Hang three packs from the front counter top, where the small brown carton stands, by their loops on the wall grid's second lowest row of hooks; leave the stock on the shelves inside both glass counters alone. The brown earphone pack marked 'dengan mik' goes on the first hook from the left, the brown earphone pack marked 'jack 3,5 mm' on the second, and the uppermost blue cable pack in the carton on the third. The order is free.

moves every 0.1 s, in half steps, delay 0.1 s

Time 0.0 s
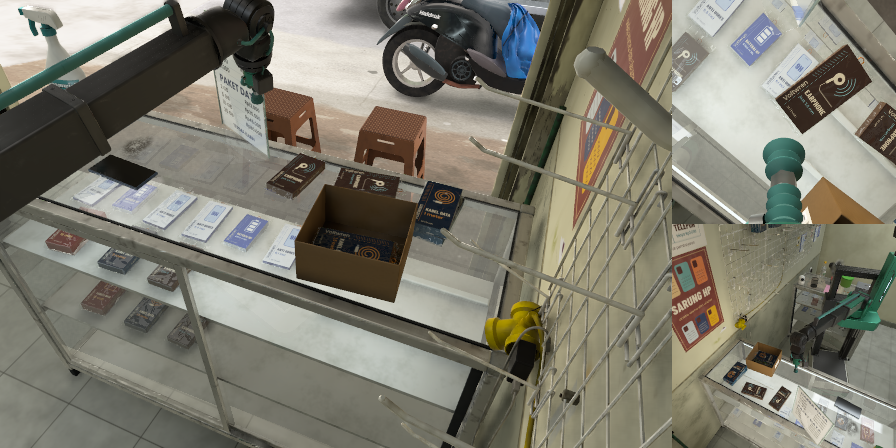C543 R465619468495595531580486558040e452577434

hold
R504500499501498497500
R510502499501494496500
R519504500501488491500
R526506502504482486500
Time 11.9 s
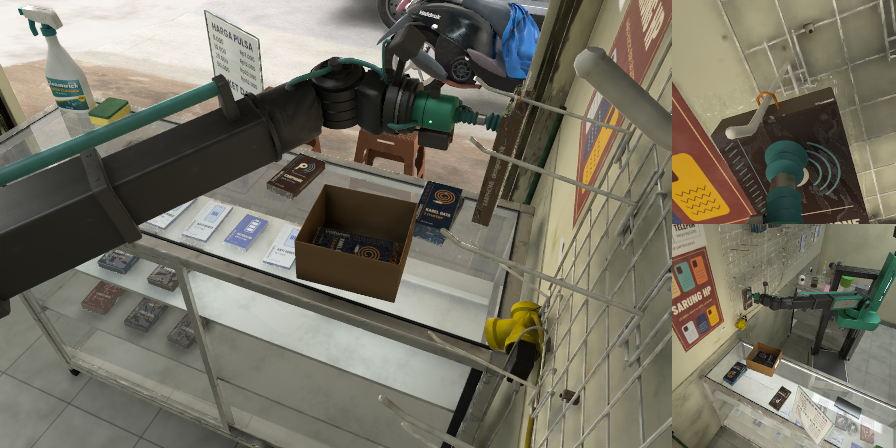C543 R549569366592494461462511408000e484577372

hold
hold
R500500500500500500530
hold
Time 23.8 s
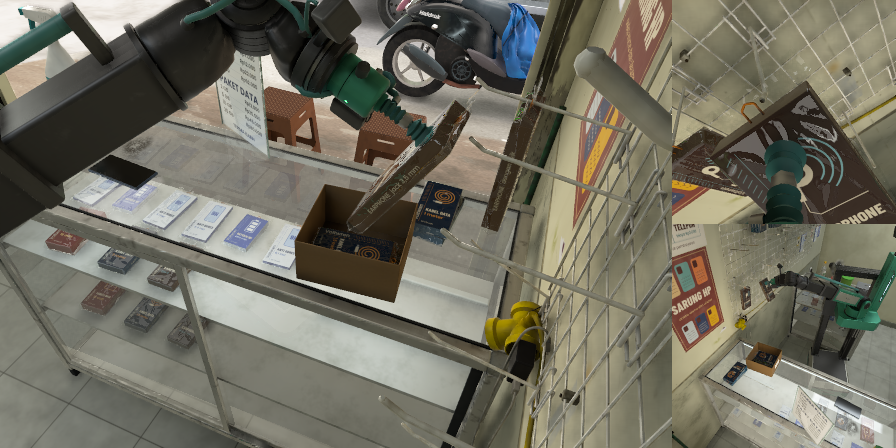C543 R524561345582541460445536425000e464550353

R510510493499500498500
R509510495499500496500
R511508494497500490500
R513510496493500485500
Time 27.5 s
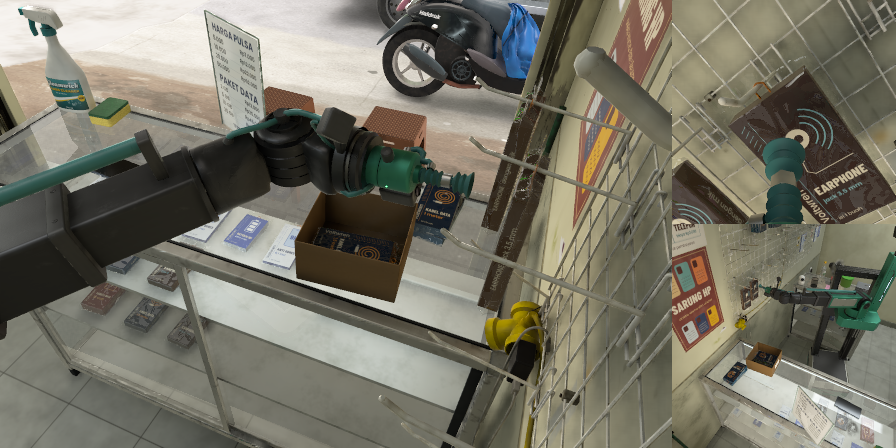C543 R531570342590492457463540416040e463578353

R441514546517490528500
R448516548521488533500
R455520550522488535500
R464524553519488534500
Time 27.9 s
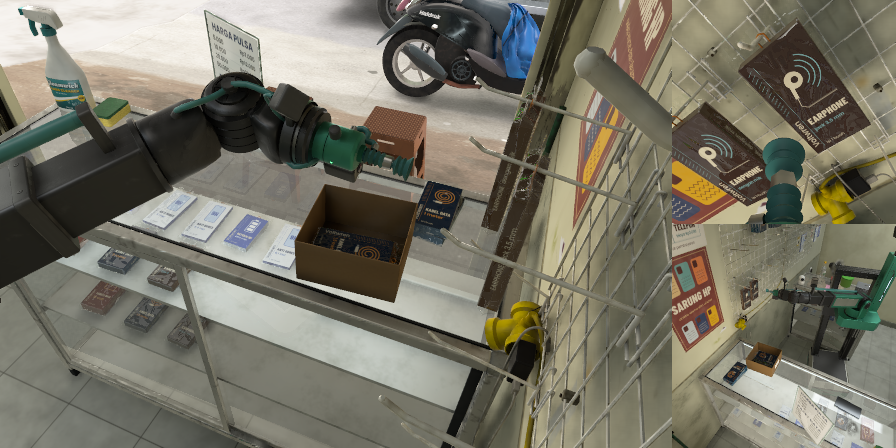C543 R519573351592515463461543419040e453571357

R473526555518486532500
R482528556518486532500
R487530559521486533500
R494536561519484534500
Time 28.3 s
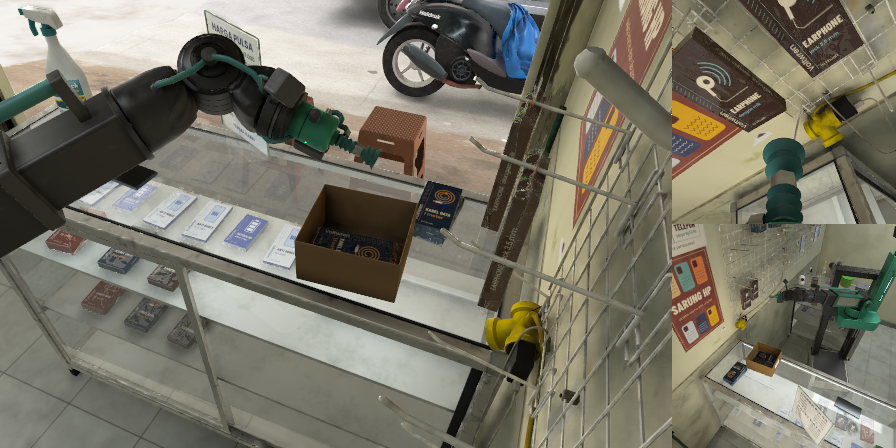C543 R513578363588540475458544420040e451566362

R501538563519484534500
R506540565517484534500
R508542567515484533500
R513548567513482534500
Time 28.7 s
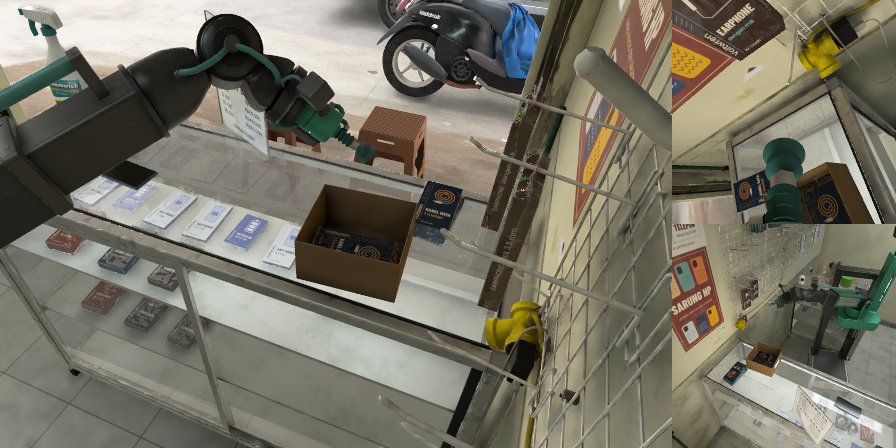C543 R514586375578562491456544421040e457563367

R516554572513480536500
R521560573509482535500
R522566575505482536500
R522572571501484537500
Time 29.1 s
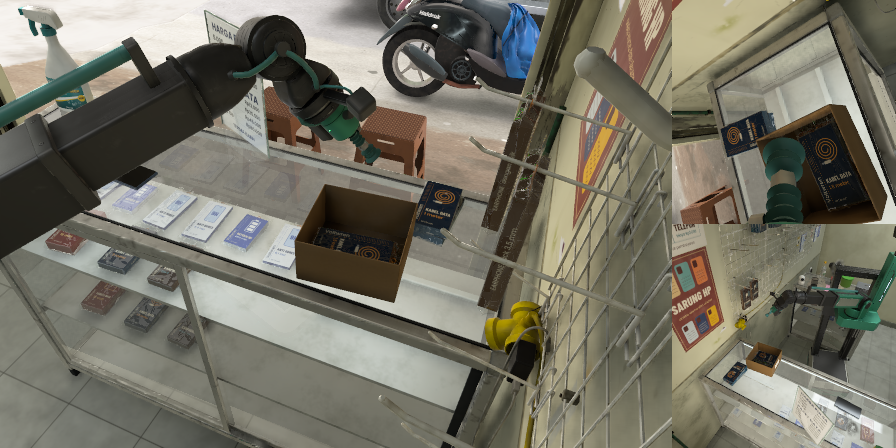C543 R517598390561579505457539419040e469566376

R523580566499484538500
R522584558495484537500
R518588549492486536500
R515594539491486537500
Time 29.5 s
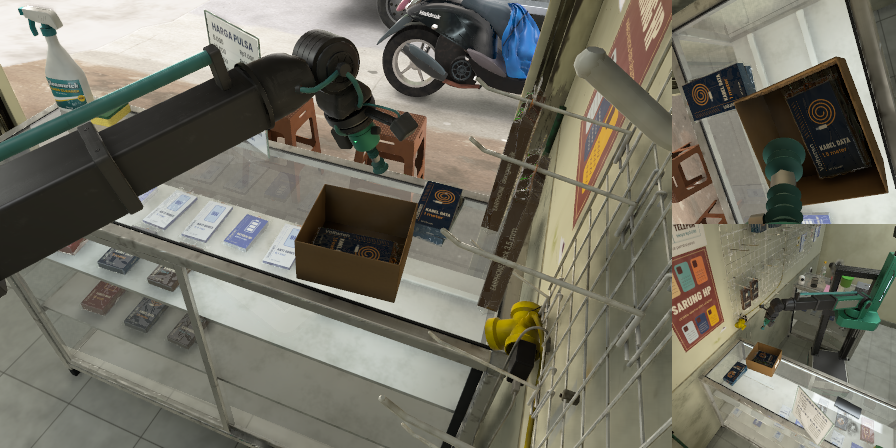C543 R521614403537593509458525413040e485575387

R512596530489488537500
R509594520490490535500
R504588513491492530500
R502578506493492523500
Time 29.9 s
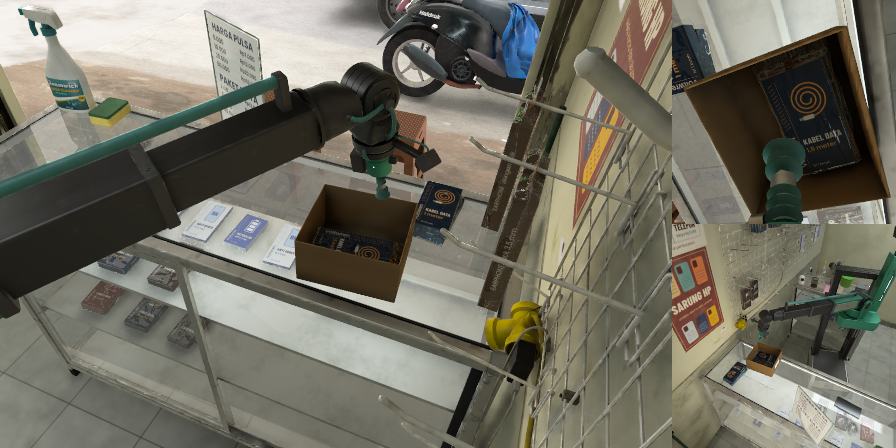C543 R523634409513599504461508408040e498590394

R501564502495494518500
R500552500495498512500
R500542500498500507500
R500528500
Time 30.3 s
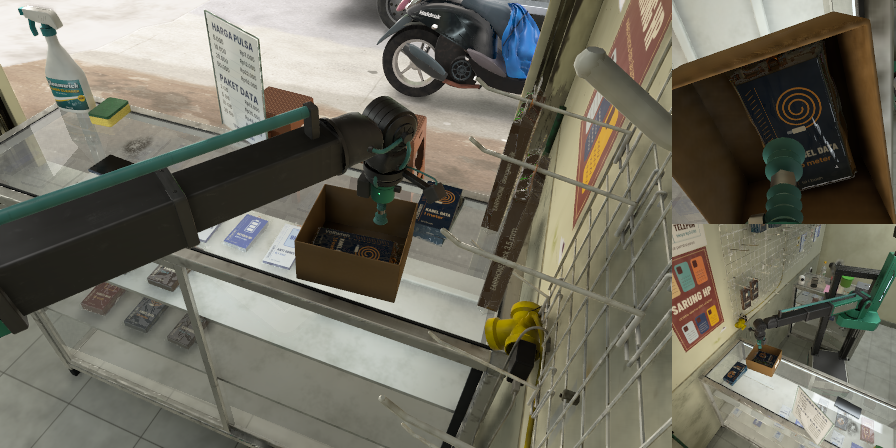C543 R524647410501600500463500407040e503600396

R500516500
R500506500
hold
hold
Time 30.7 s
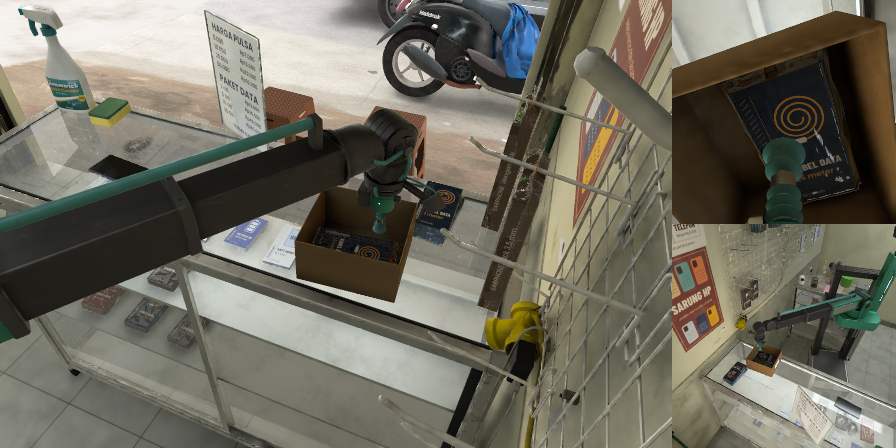C543 R524650410500600500463500407040e503602396

hold
R500510500
R500524500
R501540502
R501548502500500500460
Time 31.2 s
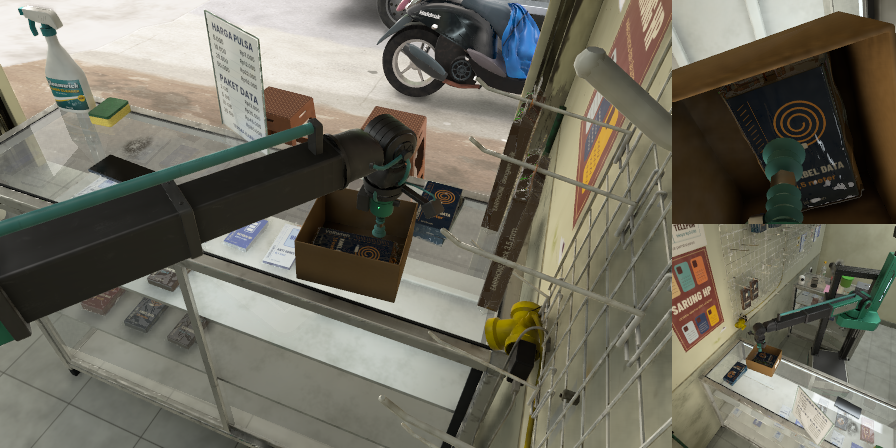C543 R524654410500600500463500407040e503606396

R500550500
R500544500
R500534500
R498526501
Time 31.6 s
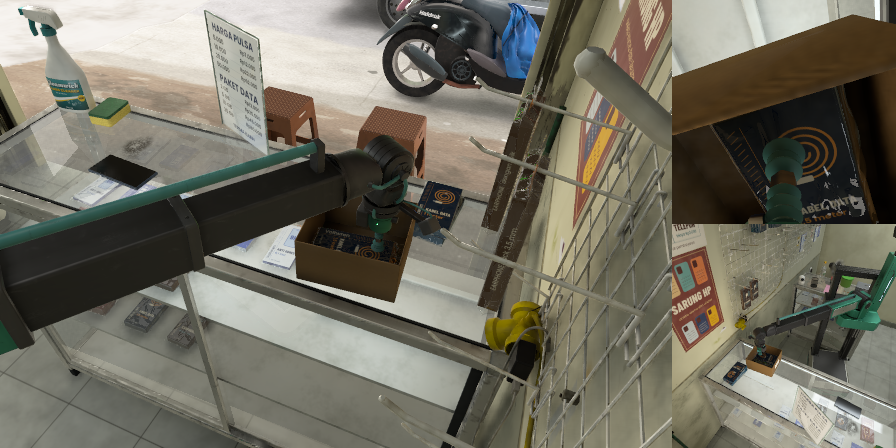C543 R524663410500600500463500407000e503614396

R500520500
R500516500
hold
hold
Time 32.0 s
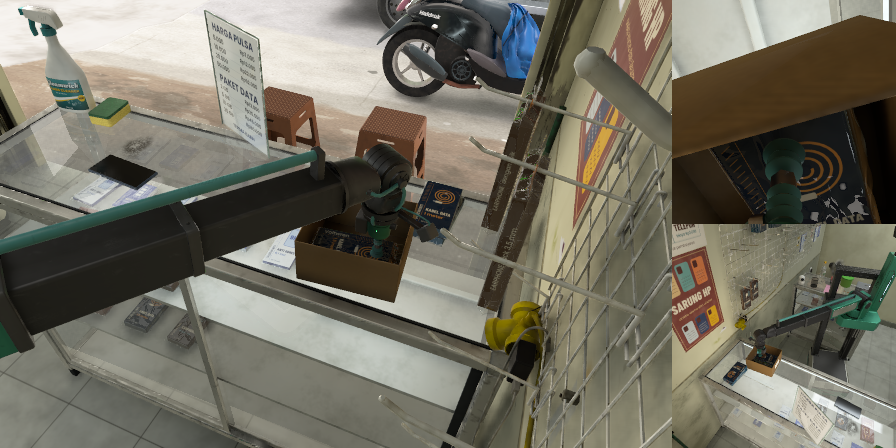C543 R524666410500600500463500407000e503616396

R500498500
R500484500
R500464500
R500446500
R500428500
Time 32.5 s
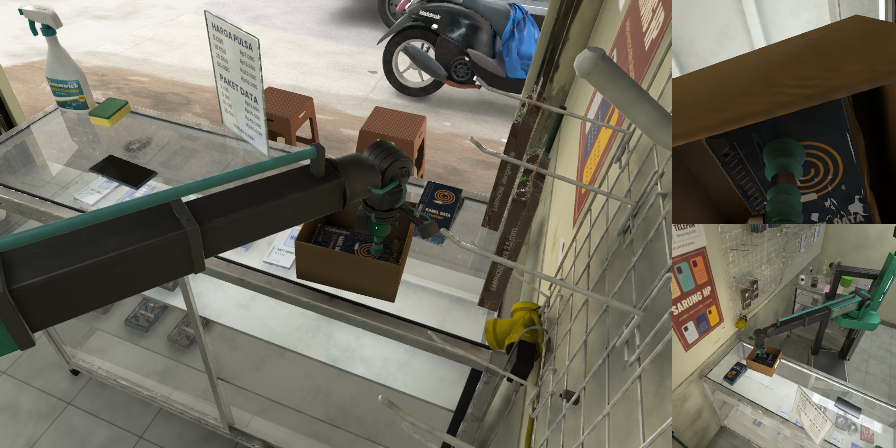C543 R524661410500600500463500407000e503610396

R500418500
R496404495502500493500
R491394486503500484500
R485392471506502473500
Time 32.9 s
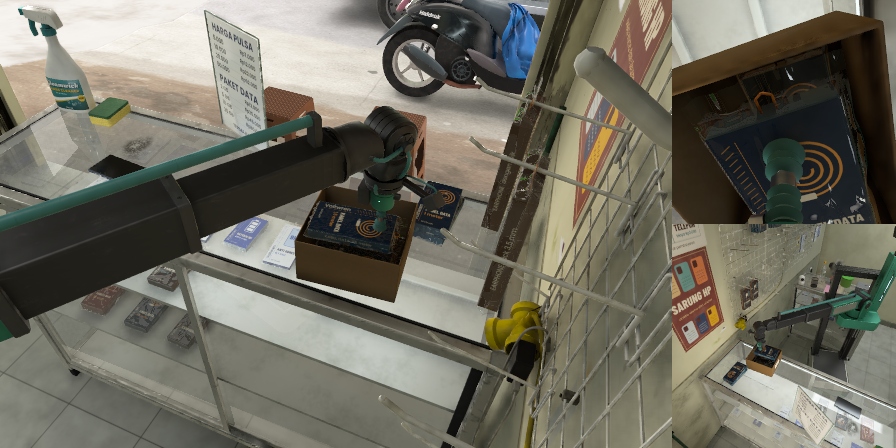C543 R523643409503600501463502407000e500594394

R479392460508502466500
R473398448509502462500
R471402440510504459500
R468410432509504462500
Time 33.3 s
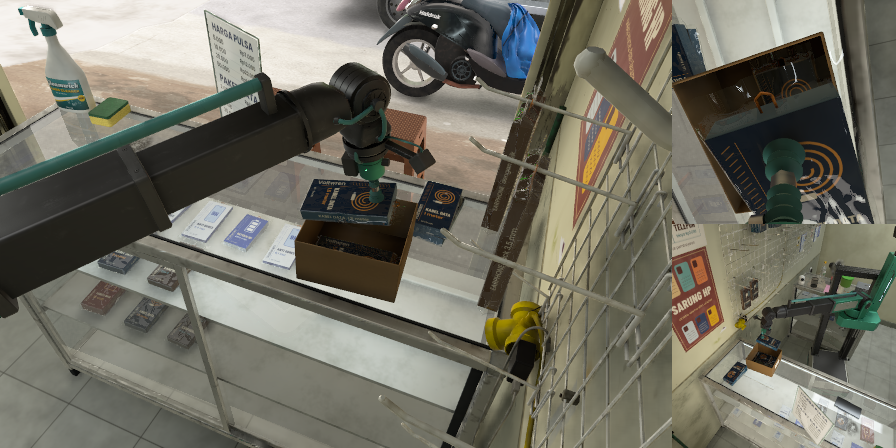C543 R519622400527596506464516408000e483577382

R465414427507504462500
R463420423506504465500
R462422418504506465500
R463426415501506470500
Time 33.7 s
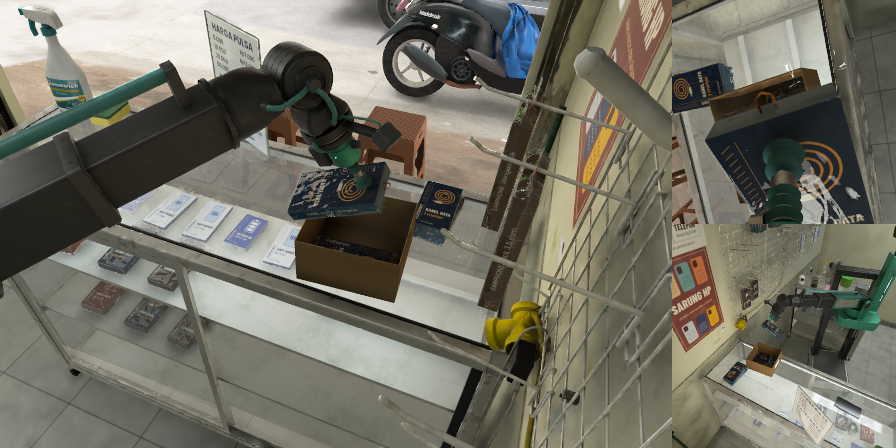C543 R512604385551585510467530410000e464568366

R462428413498506473500
R464430411495508477500
R464434411491510478500
R465438410488510481500
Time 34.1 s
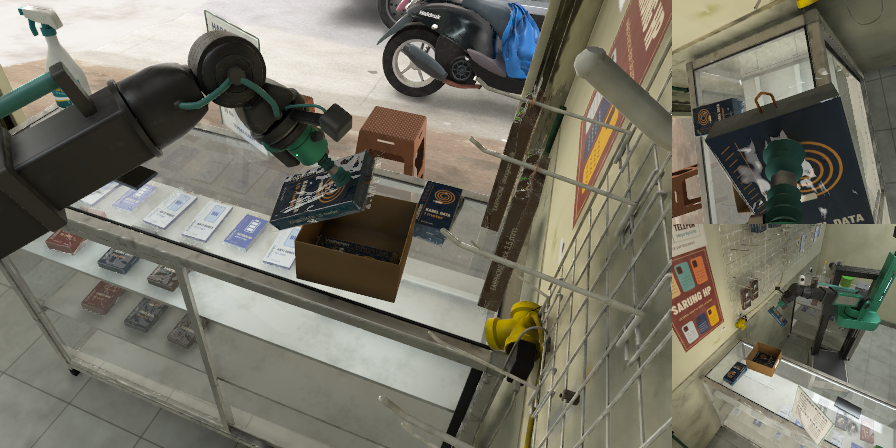C543 R504590367566575506469535411000e450561351

R469438407484512484500
R472436404481512485500
R476436405479514486500
R486436402477514486500
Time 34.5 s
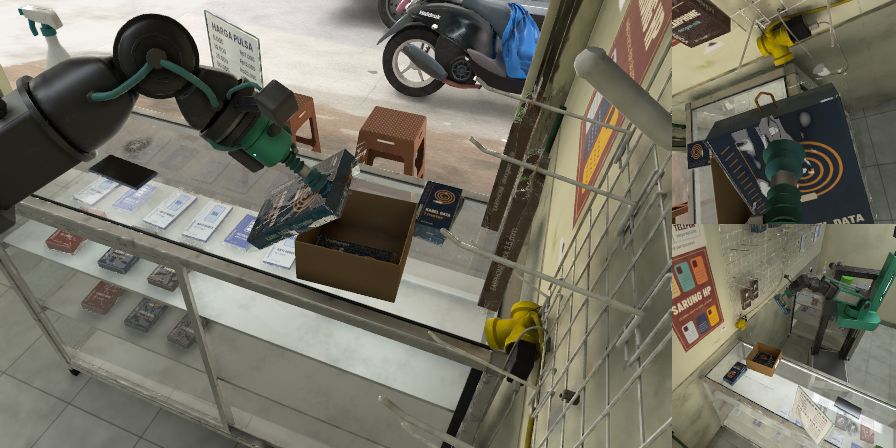C543 R498577348575566492466528410000e441554340

R497438404476514489500
R515442409476514489500
R529448420478512490500
R544462434481510491500
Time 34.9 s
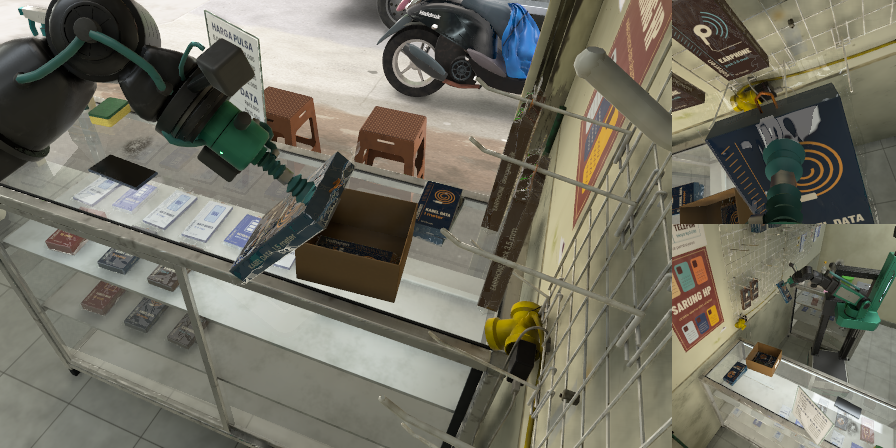C543 R498564329578557475459517410000e441548331

R550476451486508494500
R552488465488506495500
R545496475
R531500486497502499500
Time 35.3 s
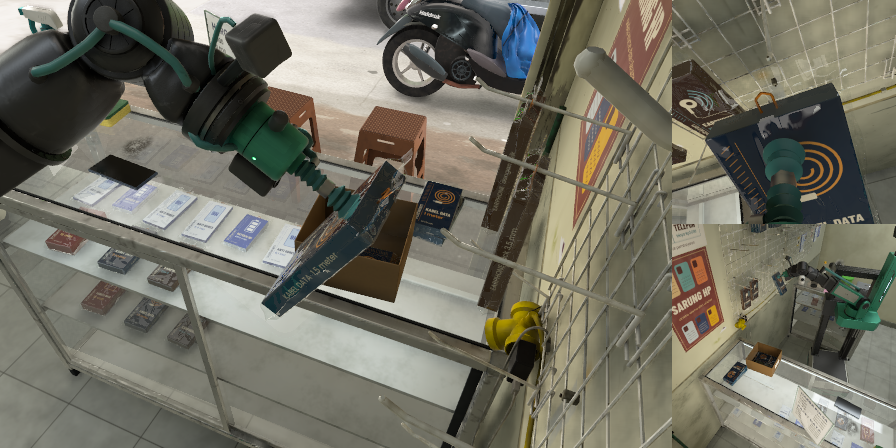C543 R508560319579551466455510411000e450546328

R520502491
R509502495
hold
R500500500
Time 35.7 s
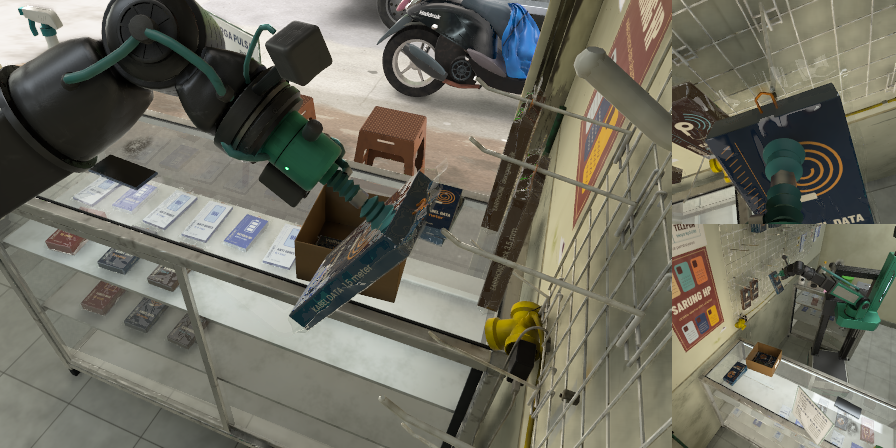C543 R512560317579550465455509411000e453547327

hold
R503500501
R508506498
R513510494
R514512491
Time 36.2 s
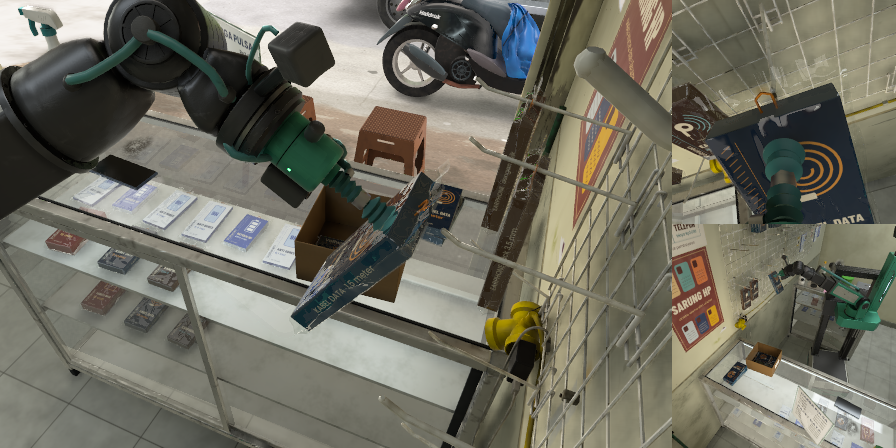C543 R513561317579550465455509411000e454548327

R515510493
R513510494499500498500
R511508494499500496500
R511510494495500491500
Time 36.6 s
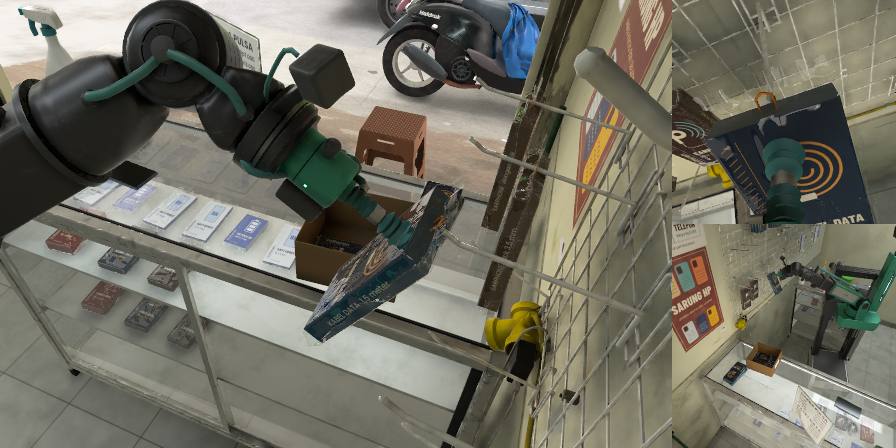C543 R516563316579550465455510411000e456550326

R511510494493500485500
R513512496491500480500
R515512493491500478500
R515512493490500480500
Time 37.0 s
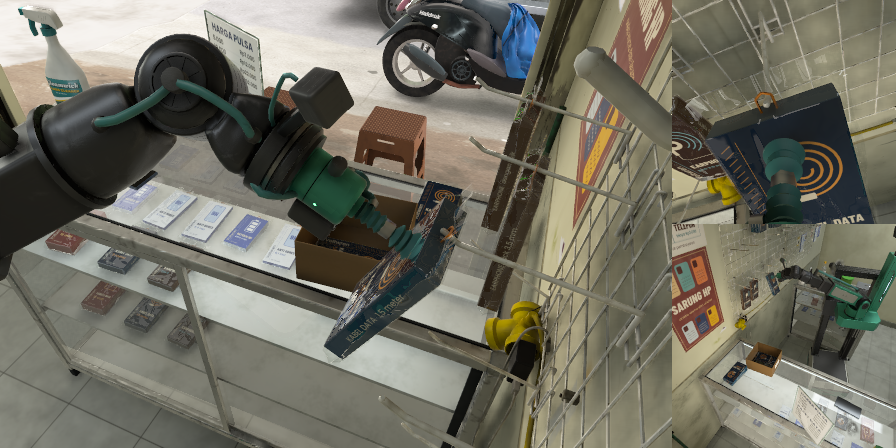C543 R518565315584539463456510411000e455557326

R517510493490500480500
R517508493491500480500
R518506492491500478500
R518504492491500478500
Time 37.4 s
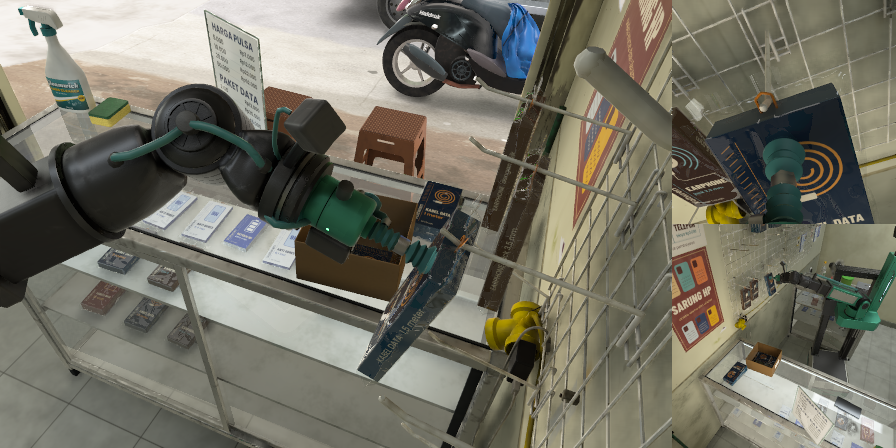C543 R521567313589524461457511410000e456565325

R518504492491500480500
R522504489493500483500
R526504488493500485500
R529506487494500487500
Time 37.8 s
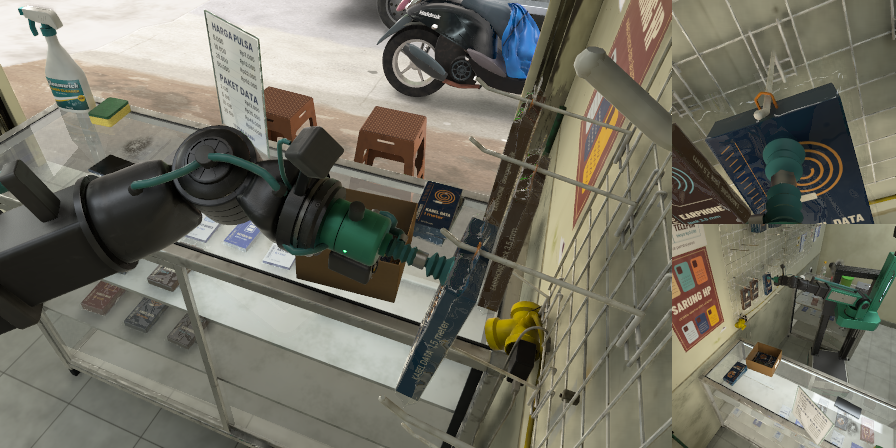C543 R525568311591509460459511410000e459571324

R531508486494500487500
R526506488495500491500
R520506491496500495500
hold
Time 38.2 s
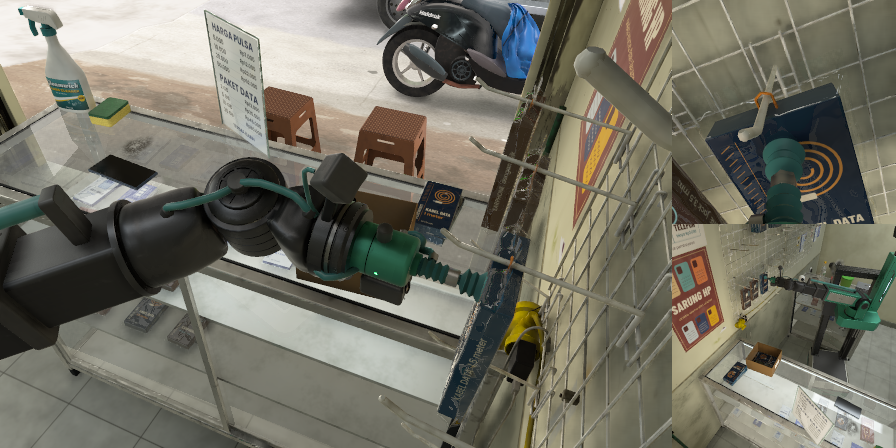C543 R531569309591501460460511409000e464575322

R504500499499500498500
R500500500
hold
R500500500500500500530
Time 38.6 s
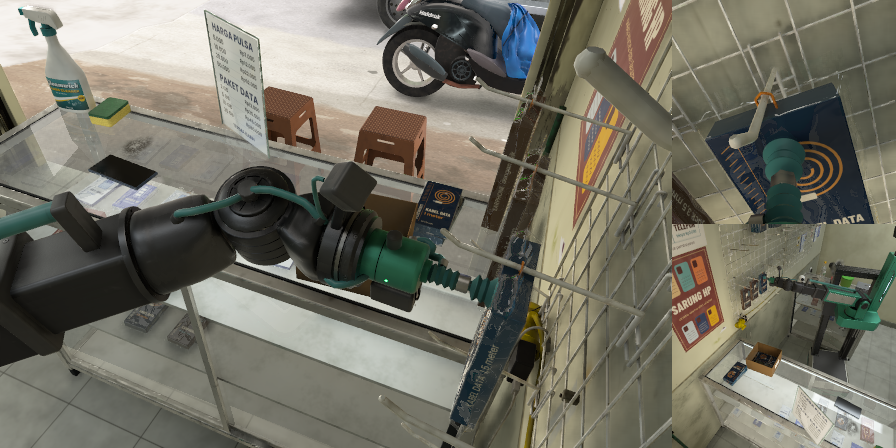C543 R532569308591500460460511409000e464575322

hold
hold
hold
hold
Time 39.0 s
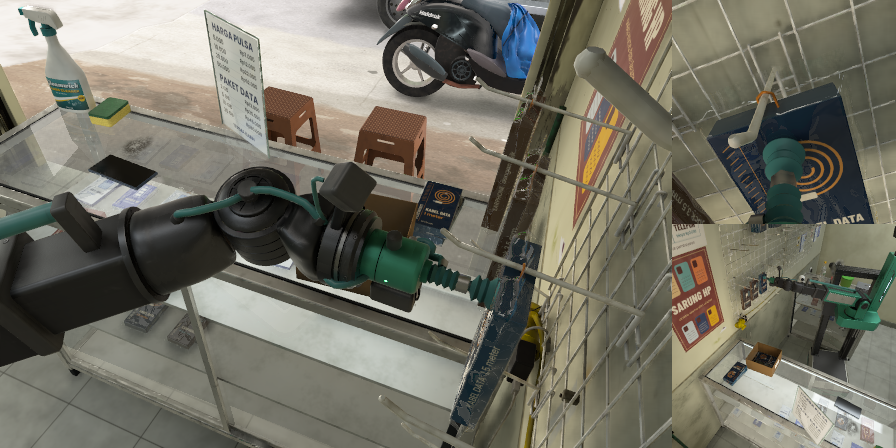C543 R532569308591500459460511409040e464575322

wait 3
R498500501
R489500506
R478500511
R465500515
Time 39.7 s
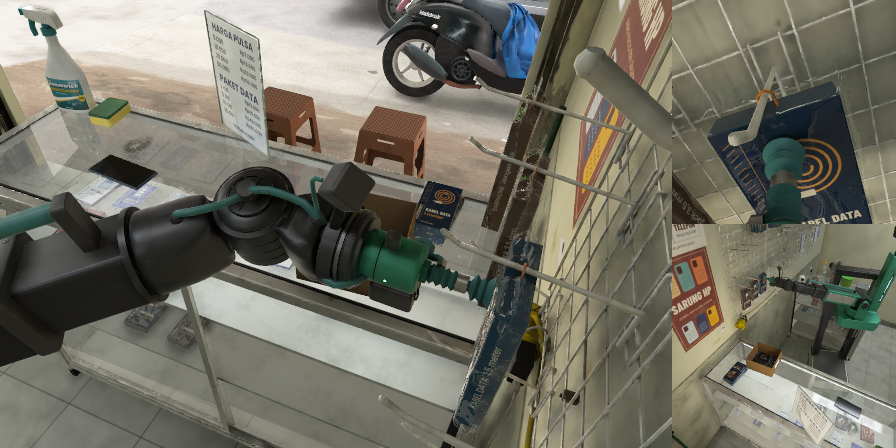C543 R531569309591500460460511409040e462575323

R456500520
R446502523504500505500
R438504530506500511500
R434506529509500520500
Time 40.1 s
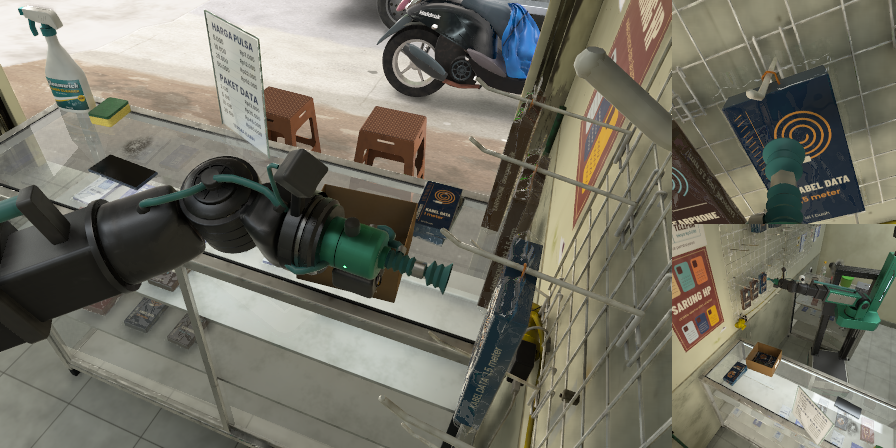C543 R521570313591502460460511409040e452574326

R434506529513500527500
R438506528515500533500
R442508529515500533500
R447508525513500529500
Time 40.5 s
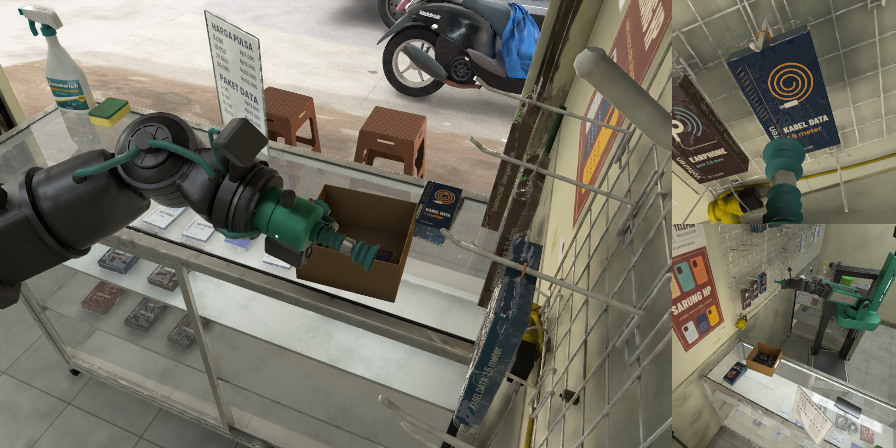C543 R508571319589524461457511410040e442567330

R453508523512500524500
R460506519508500518500
R467506515507500515500
R476504512505500509500
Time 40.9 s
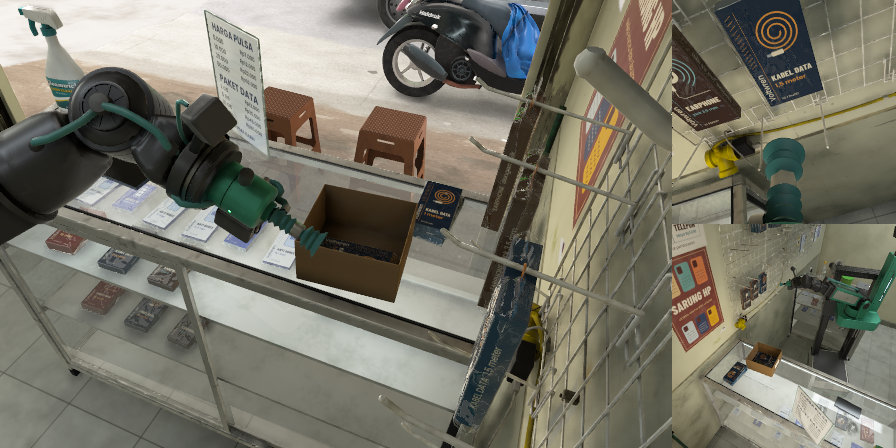C543 R498572324584540463456510411040e436562332

R483502507
R491502505501500502500
hold
hold
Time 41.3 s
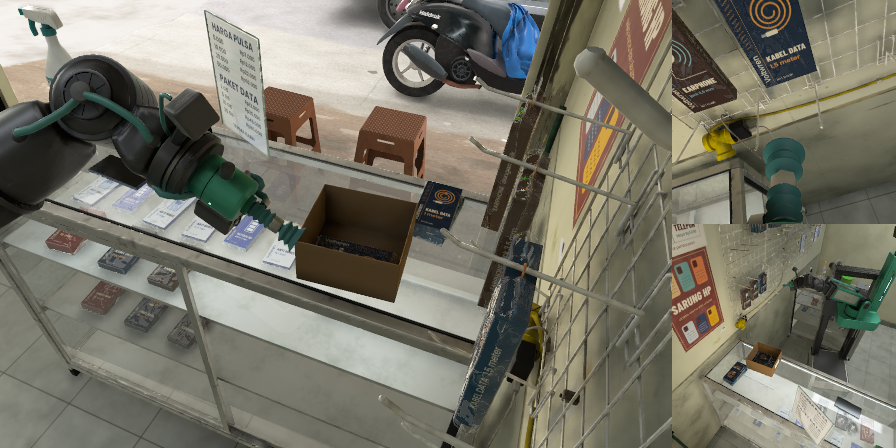C543 R495573325582543464455510411040e435562333

hold
hold
hold
hold
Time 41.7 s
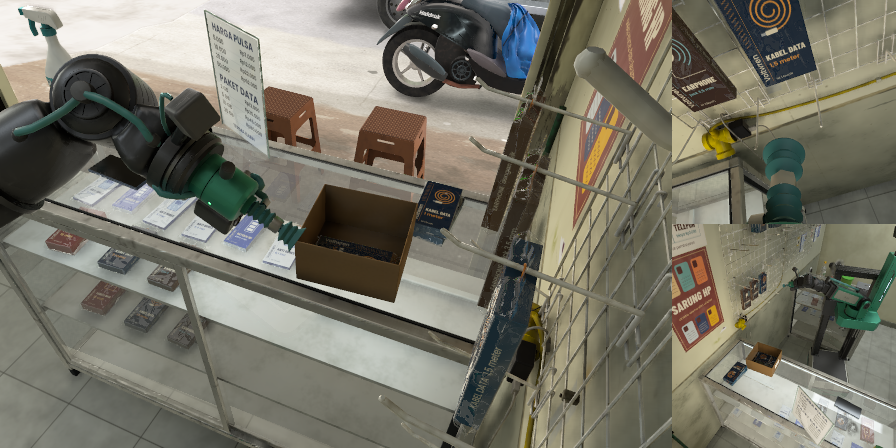C543 R495573325582543464455510411040e435562333

hold
hold
hold
hold
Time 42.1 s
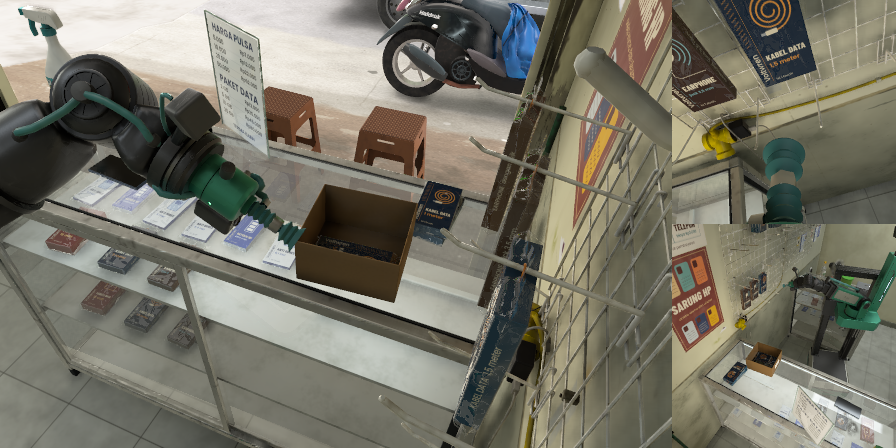C543 R495573325582543464455510411040e435562333

done
